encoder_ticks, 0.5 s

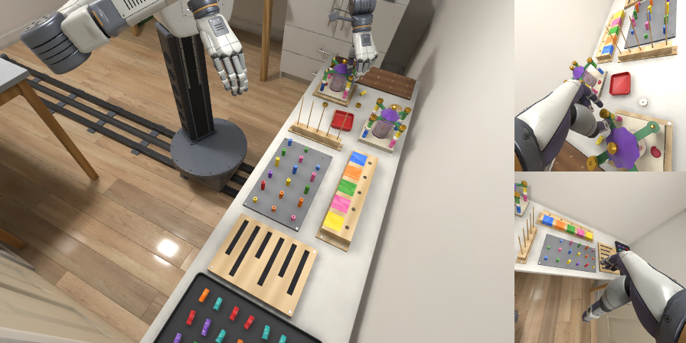R joints 91 46 -69 122 -114 97 -110, 504 -149 1088, 0 0 -100, 100 0 0, 96, tips 15 -12 123, 21 106 124, 4 106 125, -13 107 122, -28 104 102. L joints 109 72 -122 105 84 -39 12, 551 340 922, -1 0 -100, -91 41 1, 15, tips 15 -26 124, 15 -68 125, 7 -44 74, -10 -40 66, -21 -39 59. Torso joints 671. Base. Camera 1014 -471 1517, -44 38 -81, 61 79 4
3081,2573,1263,3442,750,3156,799,96,15,-12,123,21,106,124,4,106,125,-13,107,122,-28,104,102,3286,2862,659,3248,3007,1609,2189,15,15,-26,124,15,-68,125,7,-44,74,-10,-40,66,-21,-39,59,671,0,0,2048

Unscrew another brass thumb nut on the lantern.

3080,2573,1263,3441,750,3155,798,96,15,-12,123,21,106,124,4,106,125,-13,107,122,-28,104,102,3156,2800,804,3035,3480,1419,1363,16,15,-26,124,15,-68,125,7,-44,74,-10,-41,66,-21,-40,59,671,0,0,2048
